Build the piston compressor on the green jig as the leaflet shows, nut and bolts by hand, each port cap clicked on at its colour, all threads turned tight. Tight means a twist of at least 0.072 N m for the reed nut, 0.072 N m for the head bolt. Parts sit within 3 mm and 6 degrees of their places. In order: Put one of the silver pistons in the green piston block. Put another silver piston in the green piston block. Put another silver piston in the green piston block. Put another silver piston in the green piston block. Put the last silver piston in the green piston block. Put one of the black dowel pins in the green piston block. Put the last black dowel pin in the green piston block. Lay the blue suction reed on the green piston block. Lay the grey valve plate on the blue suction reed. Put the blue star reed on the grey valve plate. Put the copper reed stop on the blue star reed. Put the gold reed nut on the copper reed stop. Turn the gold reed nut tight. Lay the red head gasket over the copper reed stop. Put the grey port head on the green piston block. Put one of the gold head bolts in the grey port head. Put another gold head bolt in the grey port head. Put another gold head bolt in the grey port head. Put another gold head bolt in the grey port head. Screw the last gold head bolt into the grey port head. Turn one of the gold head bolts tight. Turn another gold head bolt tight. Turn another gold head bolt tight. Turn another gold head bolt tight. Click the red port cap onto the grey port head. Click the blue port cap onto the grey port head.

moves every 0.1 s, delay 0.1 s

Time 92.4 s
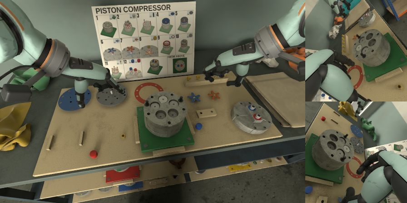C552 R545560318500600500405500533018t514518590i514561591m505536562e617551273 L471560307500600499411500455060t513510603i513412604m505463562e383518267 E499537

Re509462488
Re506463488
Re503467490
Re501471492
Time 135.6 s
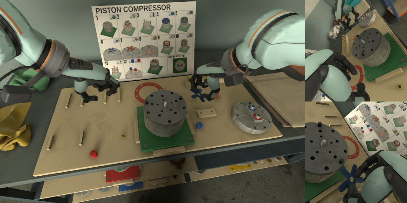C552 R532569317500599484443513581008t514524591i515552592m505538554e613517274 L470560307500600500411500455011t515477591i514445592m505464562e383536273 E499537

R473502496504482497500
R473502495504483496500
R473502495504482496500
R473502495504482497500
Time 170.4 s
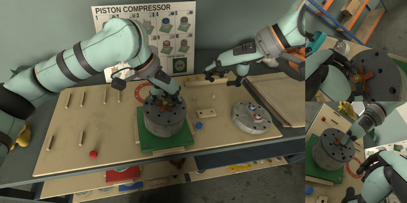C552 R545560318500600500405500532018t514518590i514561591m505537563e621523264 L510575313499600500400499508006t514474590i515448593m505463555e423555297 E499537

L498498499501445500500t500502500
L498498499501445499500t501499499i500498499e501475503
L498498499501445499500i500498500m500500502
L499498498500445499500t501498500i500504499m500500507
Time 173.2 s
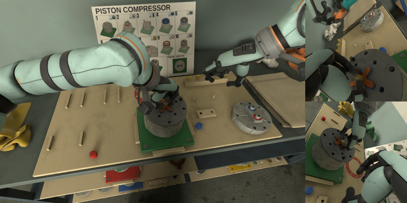C552 R545560318500600500405500533018t514518590i514561591m505537563e621523264 L509575313499600499410499456003t515472590i515451593m505462553e418547297 E499537

L500499498500554499500
L500499498500554499500e527510506
L500498498500548499500
L500498498500535500500
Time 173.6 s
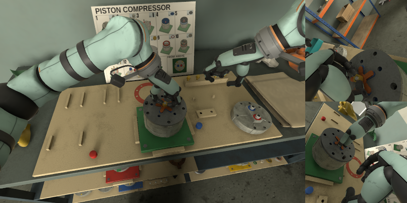C552 R545560318500600500405500533018t514518590i514561591m505537563e621523264 L510575313500600500407500536003t514472590i515451593m505462553e424555298 E499537

L499498498500517500500t501497499i501504498
L499498498500499500500t500499500i500500501
L498498499501479501500t500501500i500499500
L498499500501460501500t500502500i500498500
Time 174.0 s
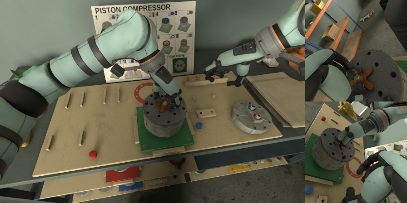C552 R545560318500600500405500533018t514518590i514561591m505537563e621523264 L510575313500600499413500550004t514473591i515451593m505462553e429554299 E499537

L497499500500449500500t500502499i500498499e472500493
L497499500500445499500t500503500i499497500
L498499500501445499500t500503500i499496500
L498498499501445500500t500501500e496478501
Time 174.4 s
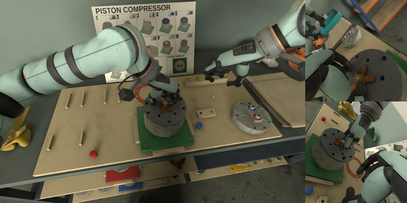C552 R545560318500600500405500533018t514518590i514561591m505537563e621523264 L510576313499600499403499476008t514476590i515448592m505462553e419552297 E499537

L498498498501446500500
L499498498501446499500t500499500
L499498498501445499500t501495500i501506499m500501509
L499498498500445500500
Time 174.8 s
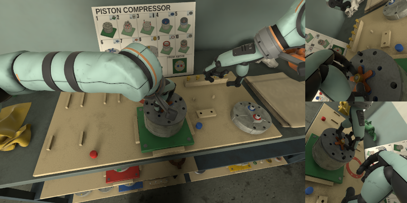C551 R545560318500600500405500533018t514518590i514561591m505537563e621523264 L509576313500600499462499407008t514475590i515446592m505463555e425534299 E499537

L499497499501456500500t500496500i501506499
L499497499501474501500t500501499i500501499
L499498499500501501500t500498498i500502498m500499500
L499499499500531500500t501495497i501504497m500500497
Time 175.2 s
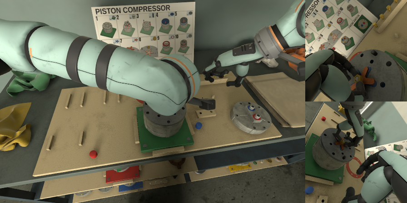C551 R544560318499600500405499533018t514518590i514561591m505537563e621523264 L509576313500600500498500400005t514474590i515450591m505463562e434523299 E499537

L499499500500549500500t501494498e460554501
L499499500500554500500t501494498i501506498m500500497
L500499500500555499500m500500497
L501499499500555499500
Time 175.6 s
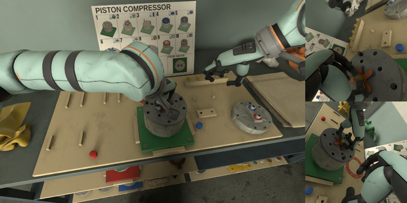C552 R545560318500600500405500533018t514518590i514561591m505537563e621523264 L509575313499600499436499423003t515473590i515451591m505463558e422539298 E499537

L500499499500555499500m500500497e494531495
L500499499500555499500i501507497
L501499499500555499500
L501499498499555499500m500500498e528511506
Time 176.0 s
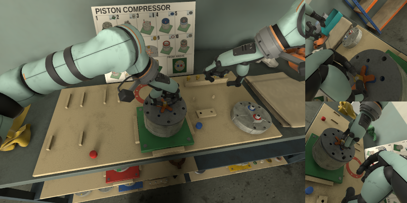C552 R545560318500600500405500533018t514518590i514561591m505537563e621523264 L510575313499600500400499507003t515473590i515451592m505463555e421553297 E499537

L500499498499547499500
L500499498500535499500
L500499498500518500500t500497499i501503499
L499499499500500500500t500499500i500500501m500500501
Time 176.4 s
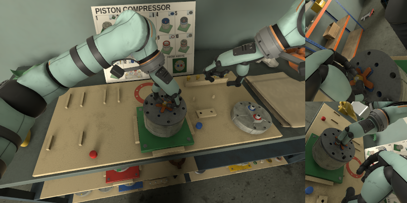C552 R545560318500600500405500533018t514518590i514561591m505537563e621523264 L510575313500600500417500556003t515473590i515451592m505463553e430553299 E499537

L499499499500480500500t500501500i500499500
L498499499500461501500t500502500i500498500
L498498500500449500500t500502500i500497499e472498494
L498498500501446499500t500503500i499497500
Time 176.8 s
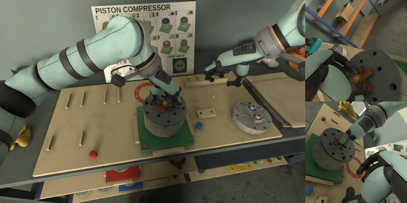C552 R545560318500600500405500533018t514518590i514561591m505537563e621523264 L510576313499600500402499518006t515475590i515449592m505463554e424553298 E499537

L498498499501446499500
L498498498500446500500t500501500i499498500m500500501e496477500
L498498498500446500500t500499500i500498500m500500504
L498498499501446500500m500500505
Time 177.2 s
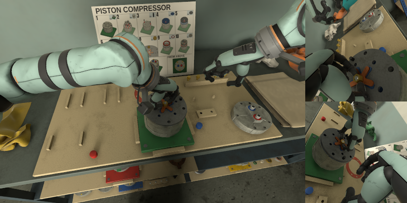C551 R545560318500600500405500532018t514518590i514561591m505537563e621523264 L509576313499600499421499439010t515477590i515446592m505463555e417546297 E499537

L499498499501445500500t500495500i501505500m500500507
L499498498501445500500
L499498498501456500500
L498497499501474501500t500501500i500501500
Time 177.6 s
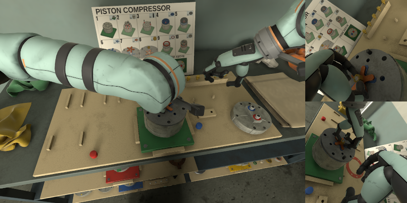C551 R545560318500600500405500533018t514518590i514561591m505537563e621523264 L509576313501600500490500401005t515474590i515450592m505464562e430528299 E499537

L499498499500501501500t500499499i500502499m500500499
L500499499499531500500t500496497i500504497m500500497e472538504
L499499500499549500500i501505497
L498499500500554500500t500494498i501507497m500500497
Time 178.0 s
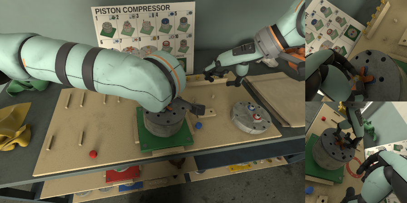C552 R544560318500600500405500533018t514518590i514561591m505537563e621523264 L509575313500600499472499404003t515473589i515451591m505463561e430528299 E499537

L499499499501555500500m500500497
L500499499501555499500t500494498
L501499499500555499500m500500497
L500499499499555499500e506526499
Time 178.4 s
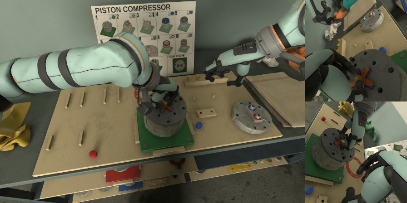C552 R545560318500600500405499533018t514518590i514561591m505537563e621523264 L509575313499600500410499456003t515472590i515451592m505463557e417546297 E499537

L500499499499555499500m500500497
L501499499500555499500
L501499498500547499500
L500499498499535499500m500499498
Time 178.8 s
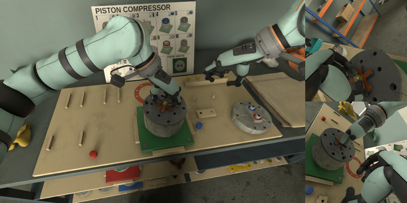C552 R545560318500600500405500533018t514518590i514561591m505537563e621523264 L510575313500600500410500543003t515473590i515451592m505463554e426553298 E499537

L500498498500518500500t500497499i500503498m500500499
L500498499500500500500t500499500i500500501m500500501
L499499499500493500500t500501500i500499500
Lt500502500i500498500
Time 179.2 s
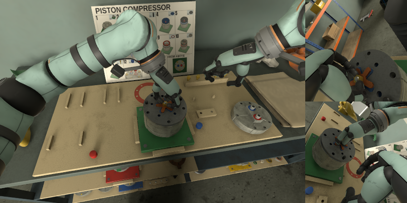C552 R545560318500600500405500533018t514518590i514561591m505537563e621523264 L510575313500600500415500552004t515473590i515451592m505463554e429553299 E499537

Lt500503500i500497499
Li500497500
Li499496500m500500501
Lm500501504
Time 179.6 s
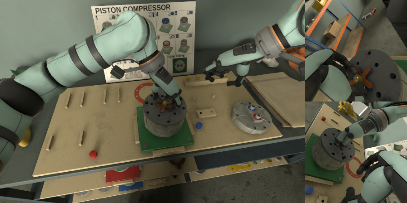C552 R545560318500600500405500533018t514518590i514561591m505537563e621523264 L510576313500600500414500551008t515476590i515447592m505463555e428553299 E499537

Lm500500505
L498498499500499500500m500500505
Lm500500504
hold
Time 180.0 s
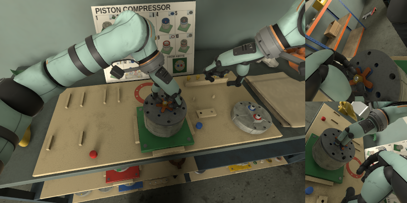C552 R545560318500600500405500533018t514518590i514561591m505537563e621523264 L510575313500600500413500550010t515476590i514445592m505464560e428553299 E499537

hold
L499499499500477500500e487504496
L498499500500454501500i500501500
L497498499501446500500
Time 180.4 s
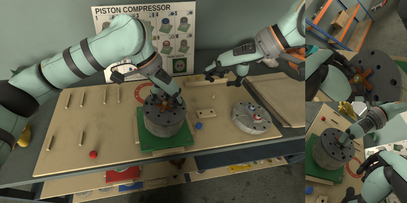C552 R545560318500600500405499533018t514518590i514561591m505537563e621523264 L510576313499600499404499528009t515476590i514445592m505464562e425553298 E499537

L497498499501445499500e480488496
L498498499501446499500
L499499499500446499500
L499498499500445499500
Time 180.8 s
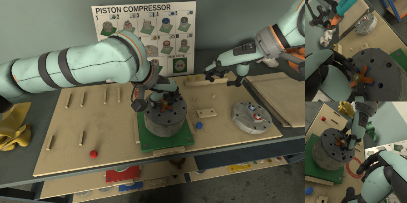C552 R545560318500600500405500533018t514518590i514561591m505537563e622523264 L509576313499600500415499447009t515476590i515446591m505464562e417547297 E499537

L498498499501446500500t500498500i500502500
L498498498501446500500t500495500i501505500
L499498498500448500500
L499497498501465500500i500499500
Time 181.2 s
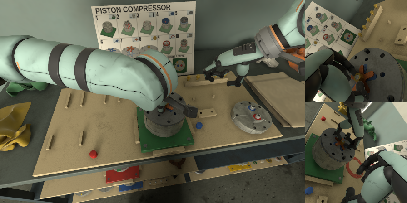C552 R545560318500600500405500533018t514518590i514561591m505537563e621523264 L509576313501600500481500402005t514474590i515448592m505464562e427529299 E499537

L499498498501486501500t501500499i500501499
L499499499499516501500t500498498i500503498m500500498e486522503
L500499500499542500500t501495497i501506497m500500497
L499499500499553500500
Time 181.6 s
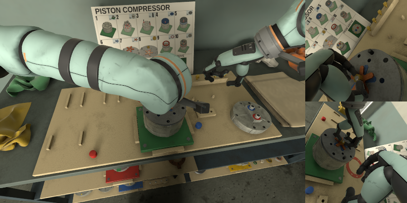C551 R544560318499600500405499533018t514518590i514561591m505537563e621523264 L508576313500600499482499402004t515473590i515450591m505464561e432524299 E499537

L499499500500555500500t501494498i501506498m500500497
L500499499500555499500
L501499499500555499500m500500497
L501499499500555499500t500495498
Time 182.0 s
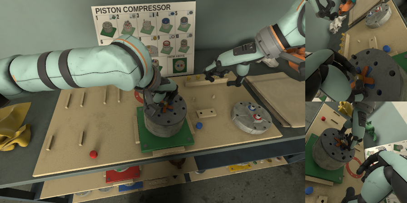C552 R545560318500600500405500533018t514518590i514561591m505537563e621523264 L509576313498600499416498447003t515472590i515450591m506464557e418543297 E499537

L500499499500555498500m500500497e511525501
L500499498499555499500t500494498i501507497
L501499498499553499500
L501499498500542499500m500499499
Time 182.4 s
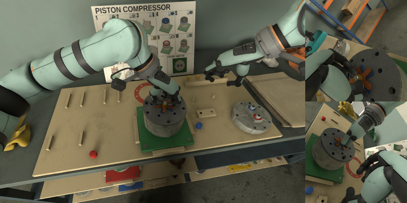C552 R545560318500600500405500533018t514518590i514561591m505537563e621523264 L510576313499600500404499527002t515472590i515450591m506464554e421552297 E499537

L500499498500526499500t501496498i501506498
L499499498500508500500t500498499i500502499m500500499
L499499499500490500500t500500499i500499500m500501501
L498499499500470501500t500501500i500498500
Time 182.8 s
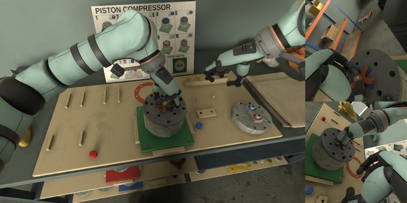C552 R545560318500600500405500533018t514518590i514561591m505537563e621523264 L510576313500600500413500550004t514473590i515450591m506463554e427552299 E499537

L497499500500454501500t500502500i500497500e473501493
L497498500501447500500t500502500i499497500
L498498499501445499500t500502500
L498499499501445499500t500501500i499498500e490480499
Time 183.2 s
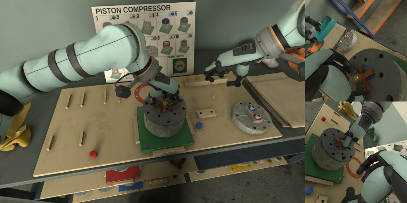C551 R545560318500600500405500533018t514518590i514561591m505537563e621523264 L509576313498600500401498487007t514475590i515447591m506464555e419551297 E499537

L498499499500445499500i500499500
L498498499500446499500i500498500
L499498499501446500500t500498501i500502501m500499508
L499498498501445500500t500496501i500504501
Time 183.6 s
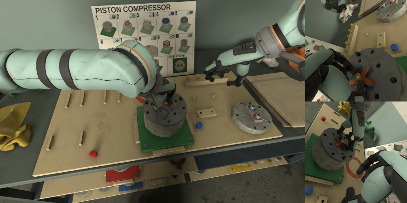C552 R545560318500600500405500533018t514518590i514561591m505537563e621523264 L509576313500600499452499412007t514475590i515446591m506464556e423534298 E499537

L499498498501448500500
L499498498501465501500t500501500i500504501
L499498499i501505500
L499499500499516500500t501500499i500501499
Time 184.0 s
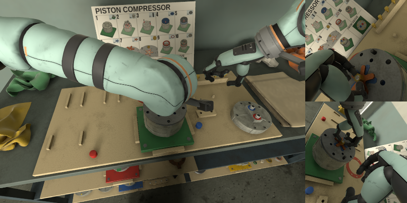C552 R545560318500600500405499533018t514518590i514561591m505537563e621523264 L508575313500600500502500400005t514474591i515451592m506463562e435520298 E499537

L499499499499542500500t501497498i501503497m500500498e463547503
L499499499500553500500t501493497i501505497m500500497
L500499499500555500500i501506497
L501499498500555499500t500494498i501507497m500500497
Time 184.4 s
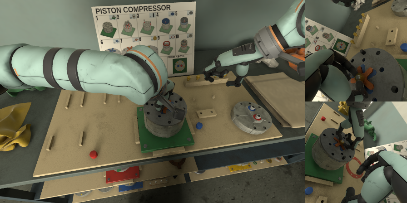C552 R545560318500600500405500533018t514518590i514561591m505537563e622523264 L509576313499600499436499423003t515472590i515450592m506463560e420539298 E499537

L502499498500552499500t500496499i501506498
L501499498501532498500t500499500i500502499m500500501
L500499497t500502500i500500499
L499499498500502500500t500502500i500498500
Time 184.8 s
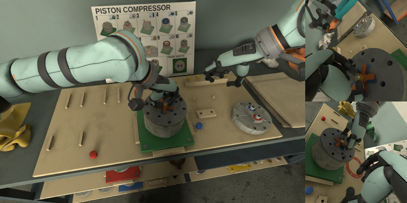C552 R545560318500600500405500533018t514518590i514561591m505537563e621523264 L509576313500600500407500462003t514472590i515450592m506463559e416546296 E499537

Lt500503500
Lt500503500i500498500
Lt500503500i500497500
Lt500501500i499496500
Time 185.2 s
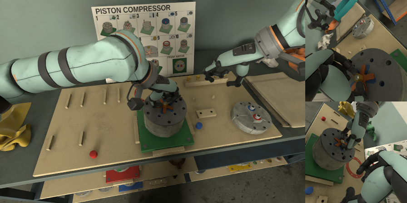C551 R545560318500600500405500533018t514518590i514561591m505537563e621523264 L509576314500600500407500463007t514475590i515448592m506463560e416547296 E499537

hold
hold
Li500498500
hold
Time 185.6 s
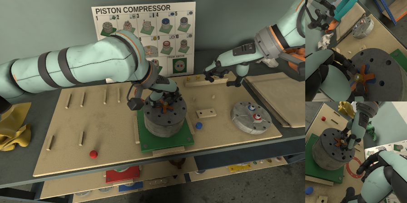C551 R545560318500600500405500533018t514518590i514561591m505537563e621523264 L509576314500600500407500463010t514476590i514445592m506463560e416547296 E499537

Li500499500
Li500501500
hold
L500498498500497500500
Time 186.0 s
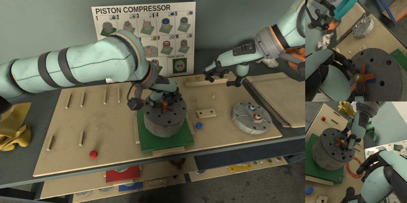C551 R545560318500600500405500533018t514518590i514561591m505537563e621523264 L509576314500600500407500463010t514476590i514444592m506463560e416547296 E499537

L499499498500481500500
L499499498500463500500t500501500m500500501e507483503
L499498498500455500500i500499500
L499498498500454500500
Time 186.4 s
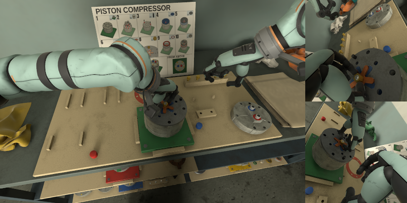C551 R545560318500600500405500533018t514518590i514561591m505537563e621523264 L509576313500600499428499431010t514476590i515445591m506463561e417542297 E499537

L498498499501454500500
L499498498501458500500m500500501
L499498498501474500500
Lt500500501
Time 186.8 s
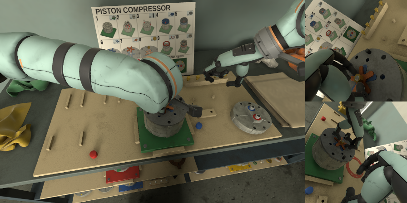C551 R545560318500600500405500533018t514518590i514561591m505537563e621523264 L509576313501600500483500401011t514477590i515444591m506463561e429527299 E499537

L498498499500498501500
Lt500498501i500502501
Lt500495500i500504501
Li500505500
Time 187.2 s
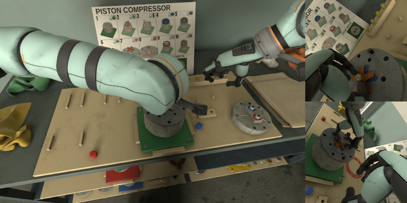C551 R545560318500600500405500533018t514518590i514561591m505537563e621523264 L509576313500600500487500401009t514476591i515445592m506463562e432524299 E499537

Li501505500
Lt501503500i501505500
Li501505500
Lt500499498i500503498
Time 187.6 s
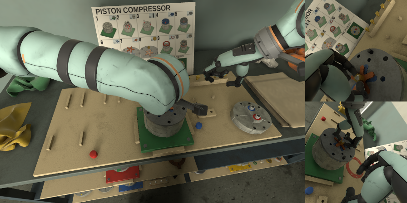C551 R545560318500600500405500533018t514518590i514561591m505537563e621523264 L509576313500600500487500401006t514475591i515451592m506463562e431524299 E499537

Lt501490495i502509494m500500498
Lt502483492i503514490m500500497
Lt502483491i503515489
L500498498500504500500t502482491i503517489m500500497
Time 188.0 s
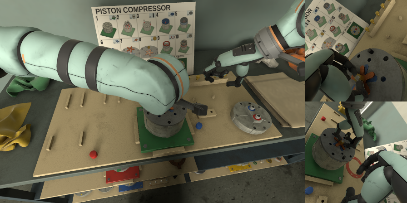C551 R545560318500600500405500533018t514518590i514561591m505537563e621523264 L509576313500600500487500401003t515473590i516452591m506463560e431524299 E499537

L500498499500521500500
L500499499499538500500i504518488m500500497
L500499499500546499500
L500499499500547499500e473541495
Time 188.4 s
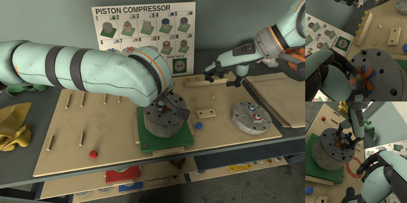C551 R545560318500600500405500533018t514518590i514561591m505537563e621523264 L509576313499600499450499413003t515472590i515451592m506463556e425532299 E499537

L500499498500543499500i504518487m500500498
L500499498500538499500
L500499498500533499500
L500499498500528500500m500499498
